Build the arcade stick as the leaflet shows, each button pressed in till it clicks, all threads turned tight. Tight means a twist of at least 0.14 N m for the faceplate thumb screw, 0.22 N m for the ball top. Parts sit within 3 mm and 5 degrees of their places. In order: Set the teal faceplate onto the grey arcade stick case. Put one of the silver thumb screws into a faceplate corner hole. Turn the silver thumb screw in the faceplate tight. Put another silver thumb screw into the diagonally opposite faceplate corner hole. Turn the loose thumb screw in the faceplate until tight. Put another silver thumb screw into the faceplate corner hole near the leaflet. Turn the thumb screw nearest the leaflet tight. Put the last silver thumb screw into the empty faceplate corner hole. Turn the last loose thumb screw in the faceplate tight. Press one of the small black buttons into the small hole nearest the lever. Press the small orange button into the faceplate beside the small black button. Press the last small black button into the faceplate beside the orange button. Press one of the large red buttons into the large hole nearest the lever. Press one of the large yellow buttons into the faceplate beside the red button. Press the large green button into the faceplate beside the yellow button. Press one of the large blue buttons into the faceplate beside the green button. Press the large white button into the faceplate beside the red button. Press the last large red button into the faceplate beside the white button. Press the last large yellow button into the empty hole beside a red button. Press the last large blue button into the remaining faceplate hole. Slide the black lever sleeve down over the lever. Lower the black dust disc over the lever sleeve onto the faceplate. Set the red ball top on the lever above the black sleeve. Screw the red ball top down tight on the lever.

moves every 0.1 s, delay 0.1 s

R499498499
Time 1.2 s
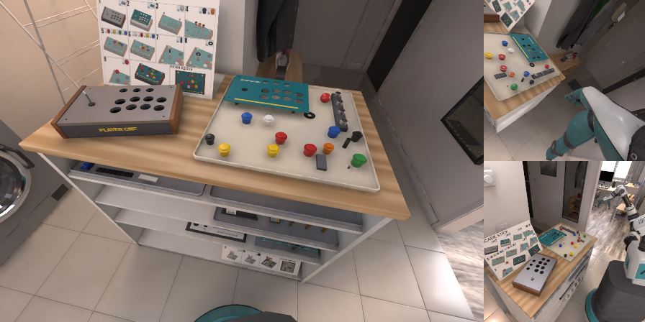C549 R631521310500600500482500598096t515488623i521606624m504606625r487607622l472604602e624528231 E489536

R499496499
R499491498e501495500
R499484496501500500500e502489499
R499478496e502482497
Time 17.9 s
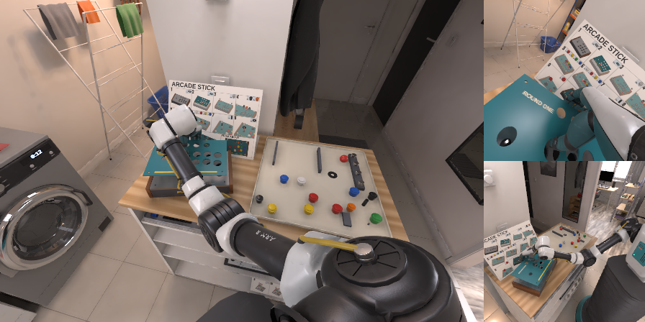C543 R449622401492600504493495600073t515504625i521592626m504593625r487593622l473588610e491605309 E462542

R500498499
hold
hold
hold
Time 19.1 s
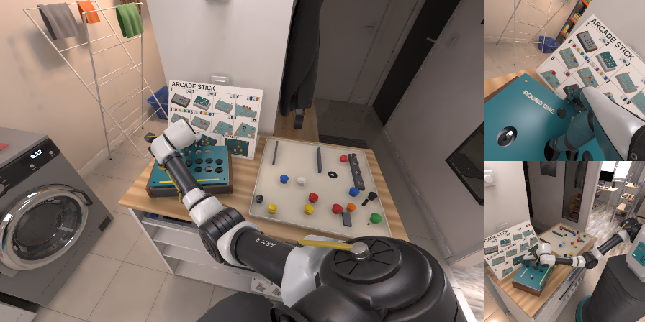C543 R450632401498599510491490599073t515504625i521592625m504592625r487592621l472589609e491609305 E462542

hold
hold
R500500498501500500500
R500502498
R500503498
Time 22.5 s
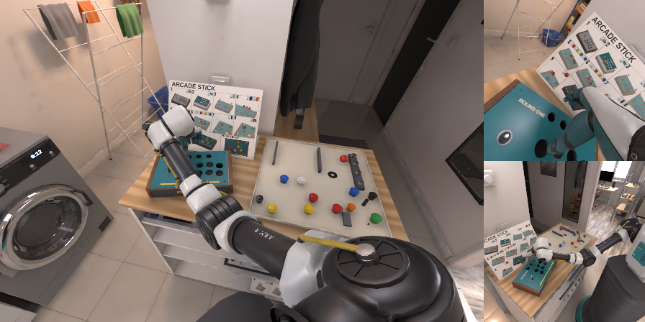C543 R450625400500600500491500600090t515494625i521599625m504600625r487600621l472600605e490604310 E462542

Rt500495499i502505499m502506500r502444459l507442483
Rt500496499m502505500r503461448l506449457
Rl504474455
Rl500496473
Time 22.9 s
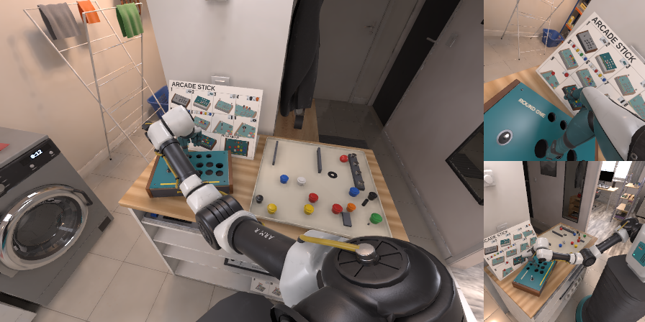C543 R450625400500600500491500600096t515488623i523606624m506605625r489542584l478542590e490604310 E462542

Rr500500495l499503491
R501497499500498500500t500505501i500495501m500494500l500501495
R509493499500492500500t500511501i500489501m500488500
R519488500500485500500t500512501i500487501m500488500
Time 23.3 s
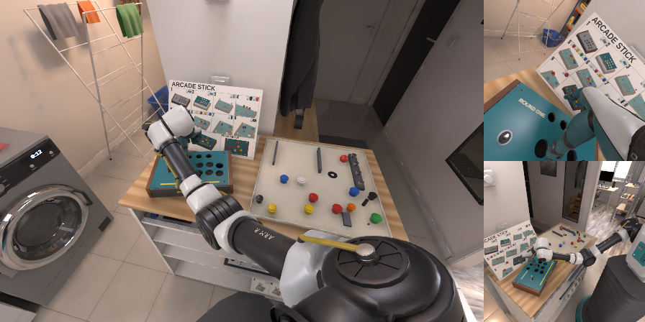C543 R450625400500600500490500600096t515489623i523605625m506605625r490540567l478539562e490604310 E462542

R533487501500481500500t500513500i500488500m500488500
R544489501500480500500t500512500i500489500m500488500
R553493501500481500500t500513500i500489500m500488500
R556494502500481500500t500514500i500489500m500488500
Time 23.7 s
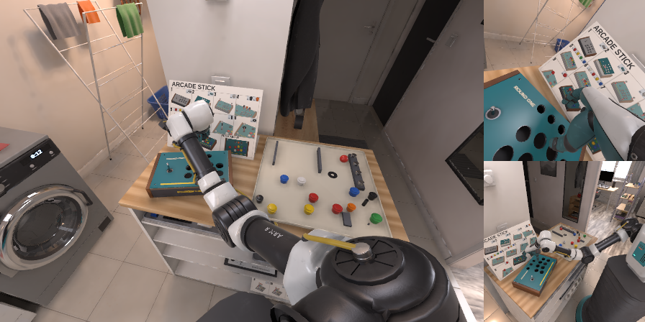C543 R461622401500600500468500595069t515505624i523588626m506589625r490540566l479539560e501608313 E462542

R557496502500482500500t500512500i500489500m500488500
R558497502500483500500t500510500i500489500m500489500
R557498501500483500500t500500499i500498500m500499500
R557499502500483500500t500507499i500495499m500496499r500500498l500500499
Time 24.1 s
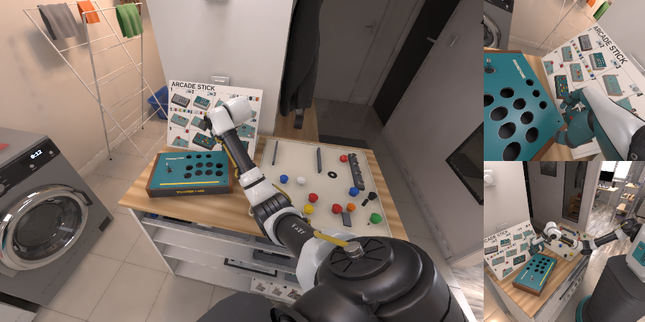C543 R483621402500600501446499584040t515519624i523575626m506574625r490540566l479539560e526612318 E462542

R557500502499484500500t500499500i500499500m500499500r500500499l501500500
R557501502499484501500t500507499i500494499m500494499r500500499l500500499
R557502502500484501500t500501500i500499500m500498500r500500501l500500501
R557504502500483501500t500505499i500497499m500497499r500501500l500500499
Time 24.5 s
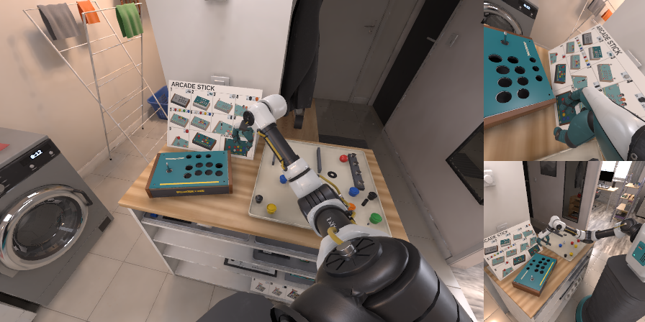C544 R505622403500600500428500569034t515522624i523571625m506571625r490540565l479539559e555605321 E462542

R555507502500482500500t500498501i500501501m500501501r500500501l500500501
R552510502500482500500t500504500i500498500m500497500r500500499l500500499
R540513501500483500500t501510498i500495499m500495499r500500497l501500497
R526515500500485500500t500499500i500501500m500501500r500500501l501500500
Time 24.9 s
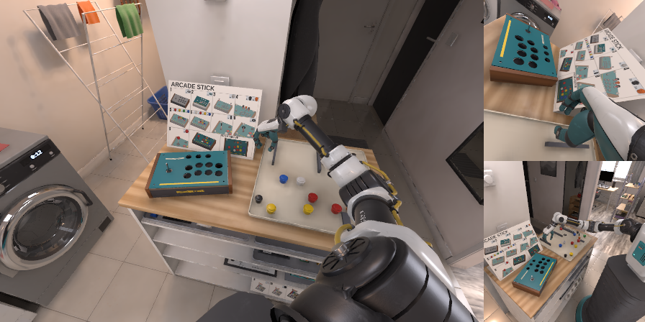C543 R527625404500600501413500550030t515524624i523570625m506570625r490540566l478539559e575591320 E462542

R512510499500491500500r500500501
Rr500500502l500500502
hold
R499498498499500500500
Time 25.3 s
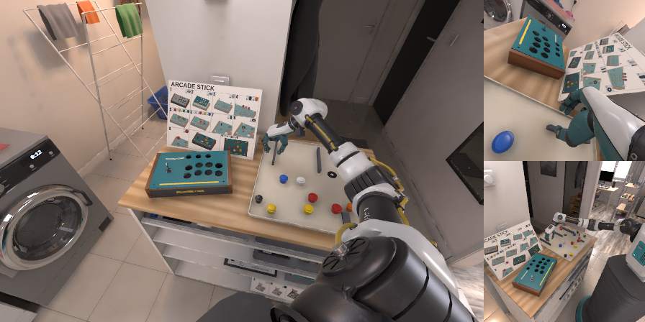C544 R534629405500600501407499538030t515524624i523570625m506570625r490540566l479539559e576589320 E462542

hold
hold
hold
B499498496
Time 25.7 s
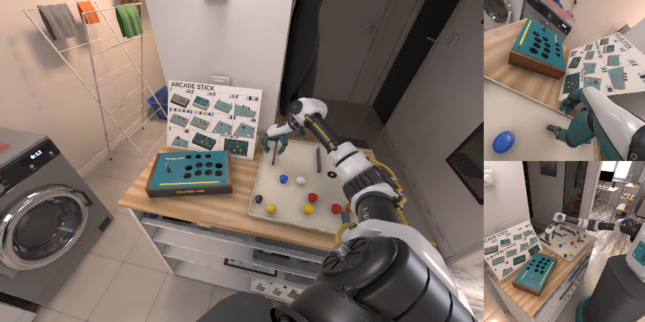C544 R534629405500600500407500538032t515524624i523570625m506570625r490540566l479539559e575589320 E462542

B495494484
B489488467
B484482451
B480478439
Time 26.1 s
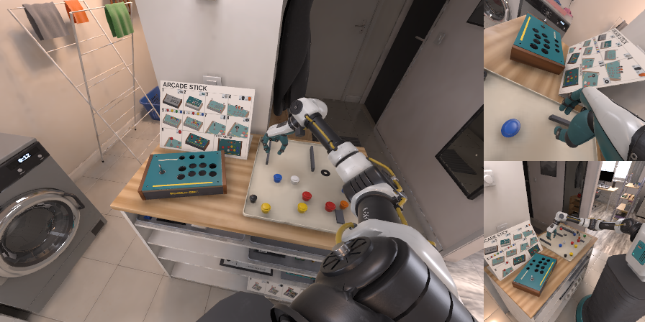C544 R535629404500600500407500538032t515524624i523570625m506571625r490540566l479539559e578589320 E462542

B478476433
B478476433
B480478439
B484482449
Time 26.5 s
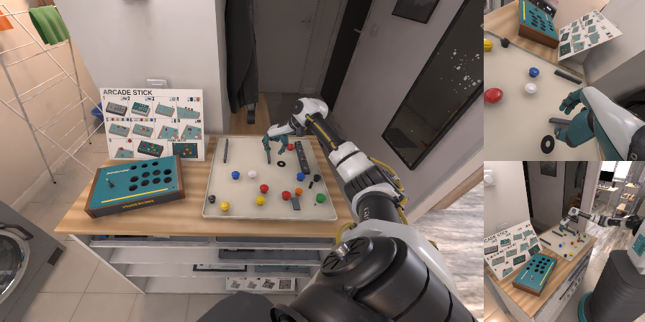C544 R534630404499600500407500538032t515524624i523570625m506571625r490540566l479539559e575589320 E462542

B489487464
B494493481
hold
hold
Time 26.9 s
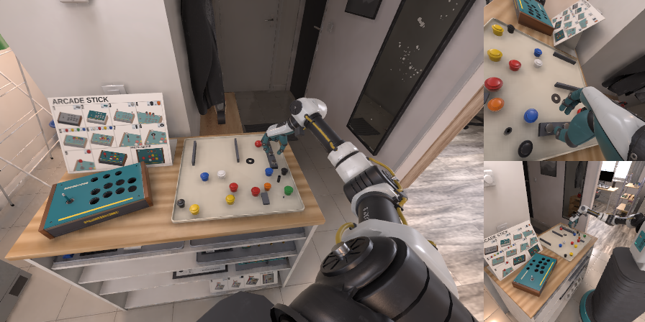C543 R533629405499600500407499538032t515523624i523570625m506571625r490540566l479539559e574589321 E462542

hold
hold
hold
hold
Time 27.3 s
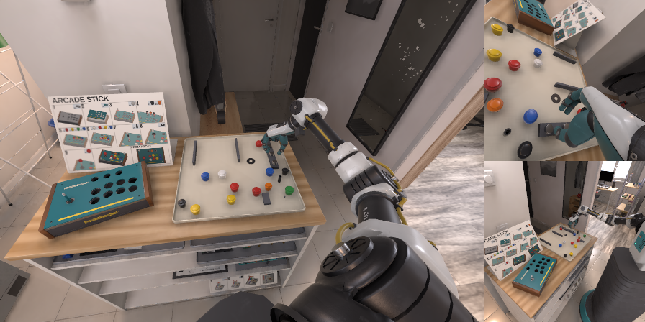C544 R534629405500600500407500538032t515523624i523570625m506571625r490540566l479539559e576589320 E462542

R500498498
hold
hold
R504511497
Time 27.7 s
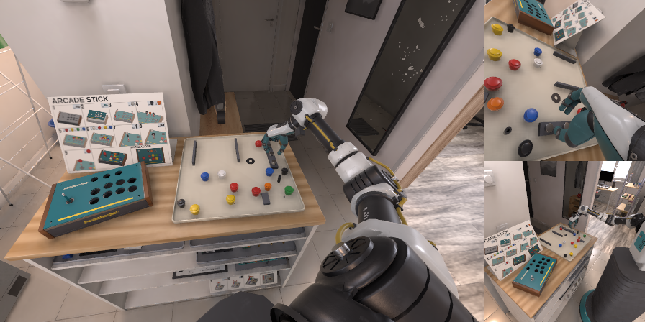C544 R534629405500600500407500538032t515523624i523570625m506571625r490540566l479539559e576589320 E462542

R508525496
R508532496
R504527497
R500520498
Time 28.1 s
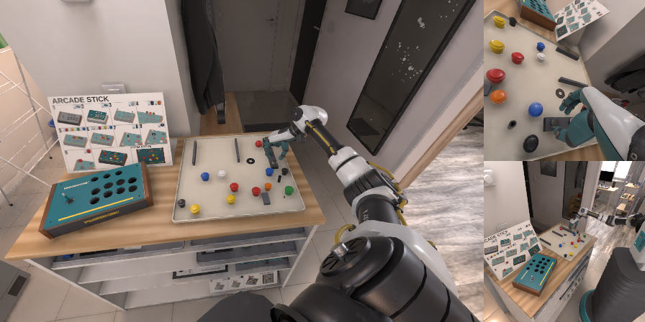C543 R536637404500600500407500538032t515523624i523570625m506571625r490540566l479539559e576591319 E462542

R499513498
R499506499
hold
hold
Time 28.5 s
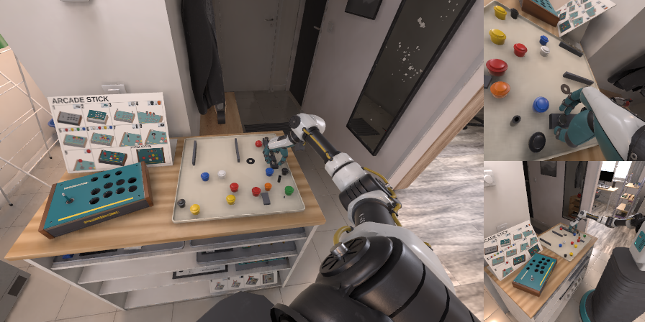C544 R536644404499600500407499538032t515523624i523570625m506570625r490540566l479539559e574594318 E462542

Rt500505500i500494500m500495500
Rt500501500i500498500m500499500
Rt500506499i500497499m500497499r500500499l500500499
Rt501511498i500496499m500496499r500500497l500500497
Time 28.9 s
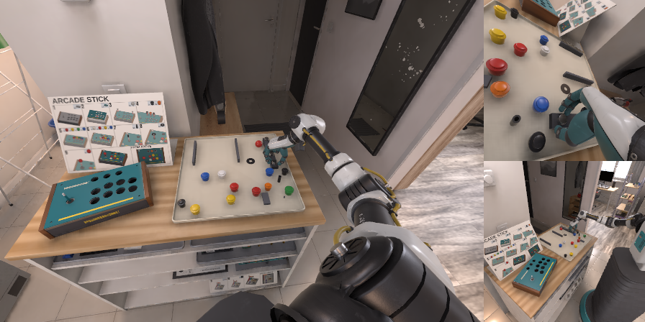C543 R536644404499600500407499538026t515526624i523567625m506568625r490540566l479539559e574594319 E462542

Rt501514497i499494499m499494499l501500497
Ri499495499r500500497
Rt501507498r500500497l501501498
Rt501504499i500499500m500499500l501501498
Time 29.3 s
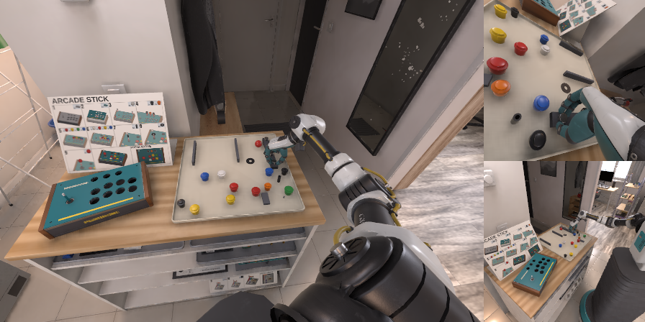C543 R537644404500600500407500538016t515533623i523564625m506564624r490540563l479539557e574594318 E462542

Rt501503499m501500500r500500497l500500498
Rt501506499i500497500m500498500r500500497l500500498
Rl500500498
R499498498m500497500r500501497l500501498
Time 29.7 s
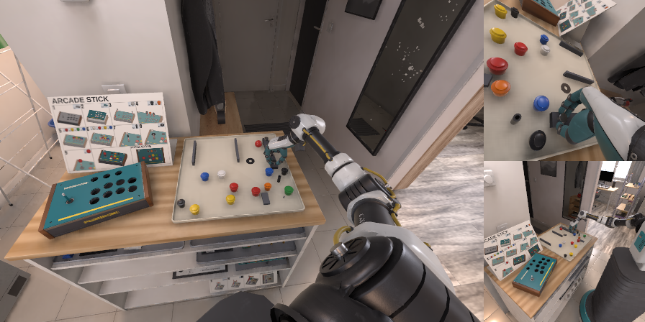C544 R537644404500600500407500538016t515532623i523563625m506564624r490540560l479540554e574594318 E462542

Rt501508498i500497499l500501498
Rm500497499
R499496498i500497499r499501499l500501499
R499491499
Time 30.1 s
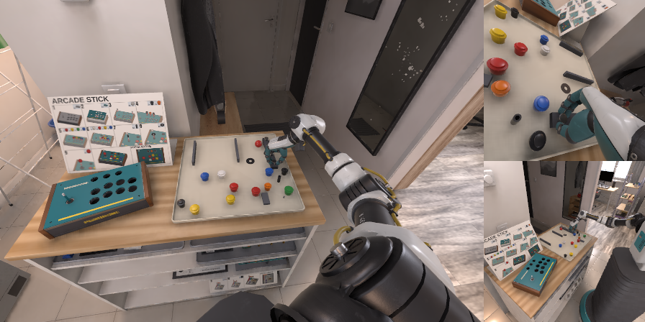C544 R536644404500600500407500538015t515532624i523562625m506563624r490541557l478541552e574594318 E462542

R499486499r500502499
R500482499m500497499
R496476497500497500500
R489469496500492500500
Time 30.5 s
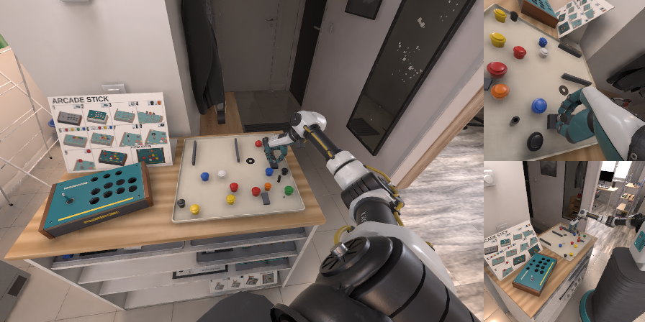C544 R536640404500600500407500538014t515533623i524562625m506563624r490543556l478542551e575593319 E462542

R476466494500487500500
R462470490500485500500
R452477488500484500500
R447483487500484500500
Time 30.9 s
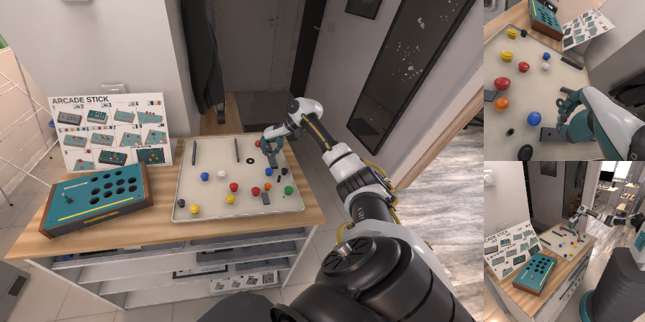C543 R528629402500600500403500524014t515533623i524562625m506563624r490543556l478542551e571592322 E462542

R446488487500485500500
R445490486500486500500
R446493486500486500500
R446495486500486500500
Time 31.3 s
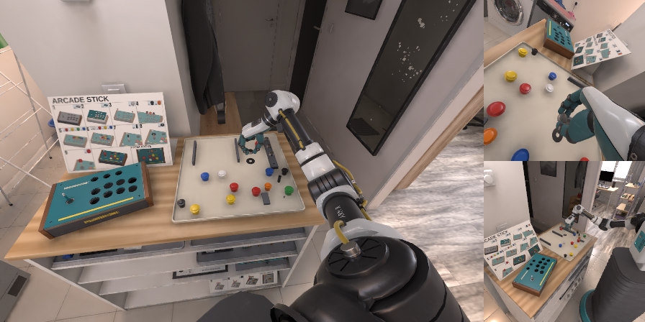C544 R508624397500600500400500503014t515533623i524562625m506563624r490543556l478542551e554597326 E462542

R446498486500486500500
R447501486500485500500
R454505487500485500500
R466509490500486499500
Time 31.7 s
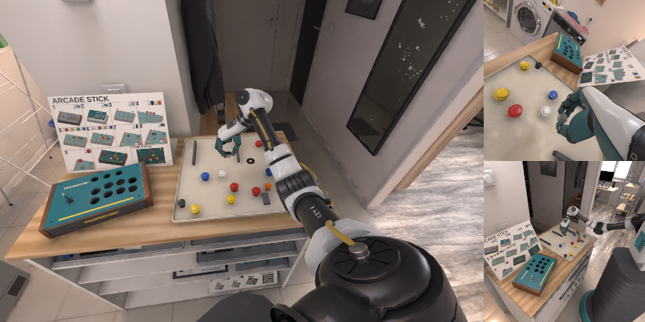C544 R487624393500600500401500484014t515533623i524562625m506563624r490543556l478542551e534600328 E462542

R481509494500490499500
R492504496500495500500
hold
hold
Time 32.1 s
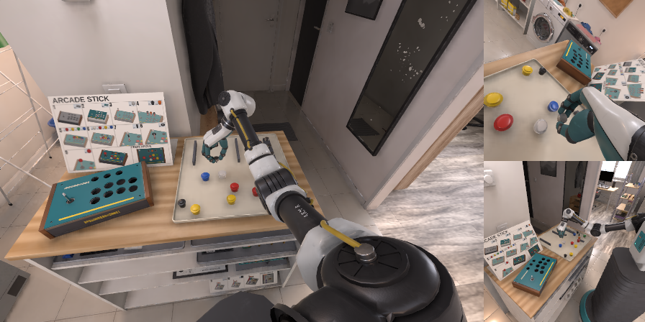C544 R478627390500600500405500470014t515533623i524562625m506563624r490543556l478542551e523599328 E462542

hold
B500500501
R499499499 B499504509
B496511525
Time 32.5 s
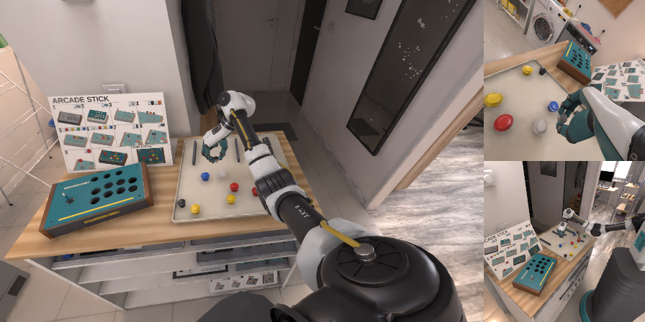C544 R477627390500600500405500470014t515533623i524562625m506563624r490543556l478542551e523599328 E462542

B493518542
B491524556
B489528564
B489529567
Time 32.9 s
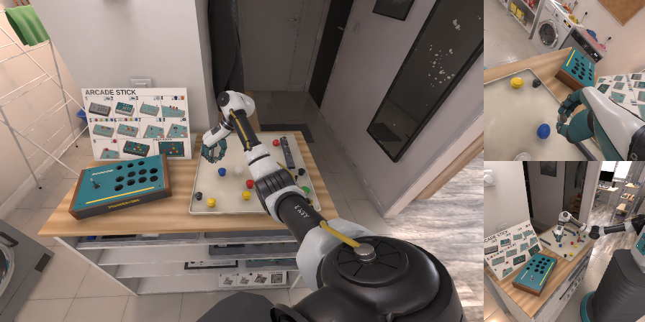C544 R476627389500600500405500470014t515533623i524562625m506563624r490543556l478542551e522599327 E462542

B489528566
B491524557
B493519545
B496512528
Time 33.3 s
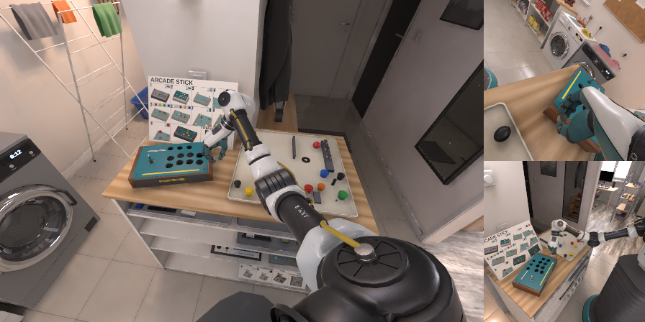C543 R478627390500600500405500470014t515533623i524562625m506563624r490543556l478542551e524599329 E462542

B498505512
hold
hold
Rt502507498i499497499m500496498
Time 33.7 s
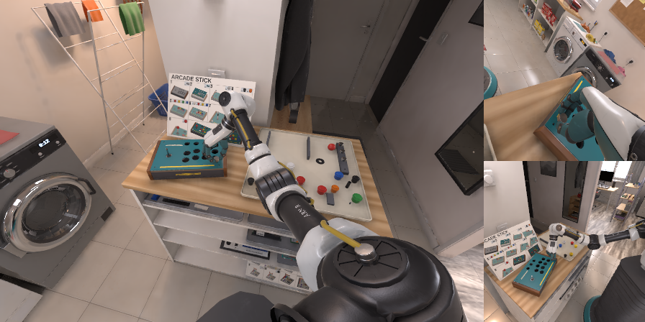C543 R478627391500600500405500470014t515533623i524562625m506563624r490543556l478542551e524599329 E462542

hold
hold
hold
hold
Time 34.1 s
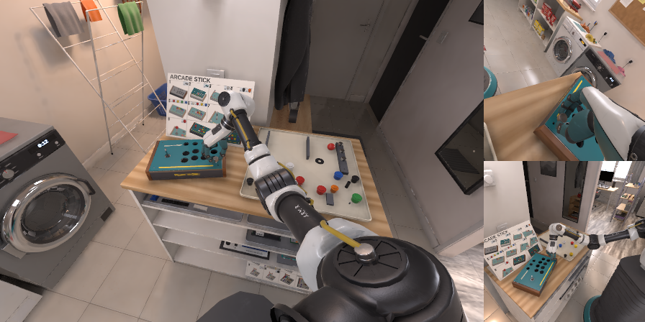C544 R477627390500600500405500470014t516533623i523562625m506562624r490543556l478542551e523599328 E462542

R501498499
hold
hold
R502501499
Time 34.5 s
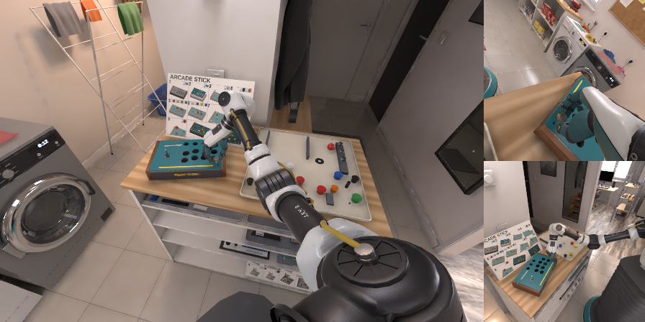C544 R477627390500600500405500470014t517533623i523562625m506562624r490543556l478542551e523599328 E462542

R505504499
R505504499t499507498m500497499
hold
hold
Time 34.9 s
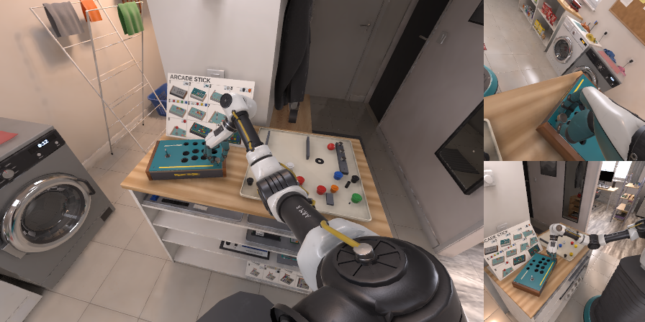C544 R479629390500600500405500470014t516533623i523562625m506562624r490543556l478542551e524600328 E462542

hold
R499502498
R499506498
R500507498
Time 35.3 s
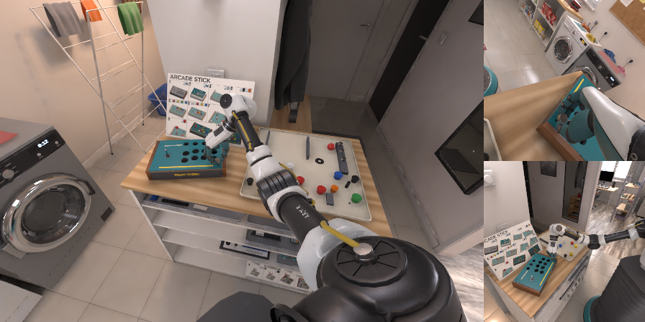C544 R479630390500600500405500470014t516533623i523562625m506562624r490543556l478542551e524600328 E462542

R500504498
R500501498
hold
hold
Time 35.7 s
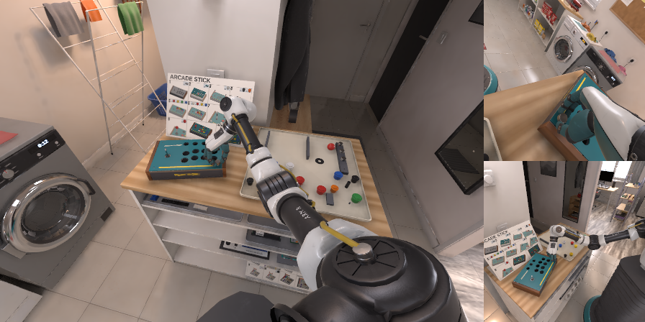C544 R479632390500600500405500470014t516533623i523562625m506562624r490543556l478542551e524601327 E462542

R499500498t500508498i500496500m500496499
R499502499t500509498
R499503499i499496499
R499504499500503500500t501511497i499495498m500495498
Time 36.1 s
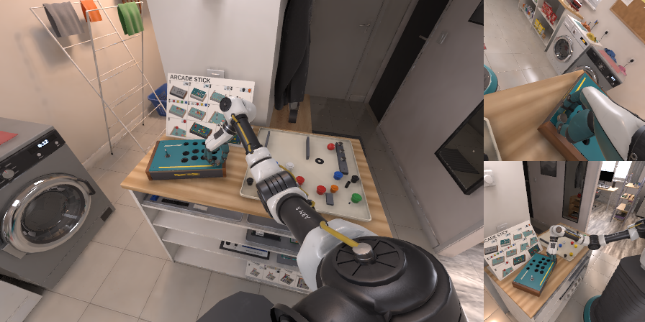C543 R479633391500600500405500470014t515533624i524562625m506562624r490543556l478542551e524601327 E462542

R499501498500519500500
R499501498500538500500t501513496
R499500498500549500500t501514495m500495498
R499500498500552500500t501515495i499495499
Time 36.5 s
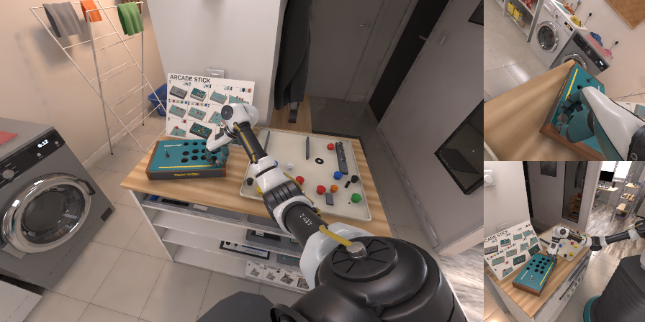C543 R479633391500600500400500502013t515533624i523561625m506561624r490543556l478542551e529606324 E462542

R498500498501552500500m500494498
R498500498501552500500
R498500498501552501500
R498500498500552500500
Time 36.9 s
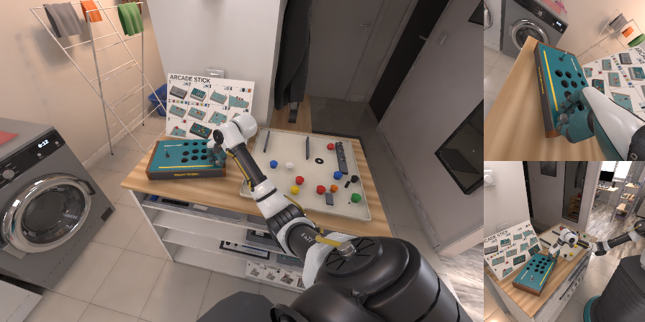C543 R478633391500600500424500565013t515534623i523561625m506562624r490543556l478542551e531617313 E462542

R498500498500552500500
R498500498500553499500
R498500498500552499500
R498500498500552499500
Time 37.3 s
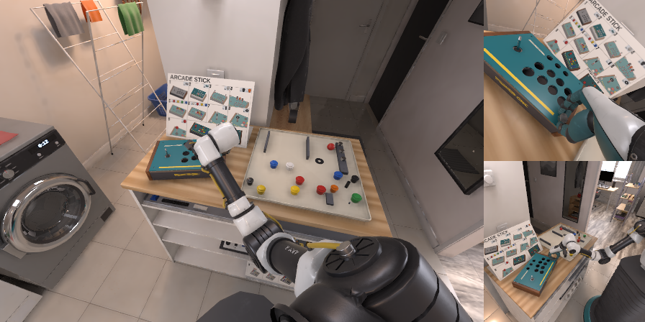C543 R478633390499600500484500599013t514534623i523561625m506562624r490543556l478542551e517622304 E462542

R499500499500552499500
R499500499500552499500
R499500499500552499500
R499500498500549499500
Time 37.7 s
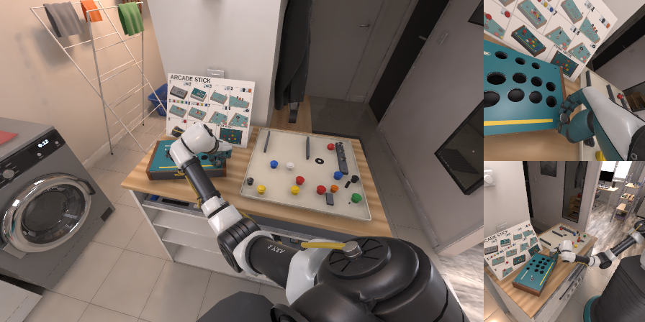C543 R478633391499600500551501586013t514534623i523561625m506563624r490543556l478542551e501617303 E462542

R499500498500533499500
hold
R500499497500503500500t503513496i499494498m500492497
hold
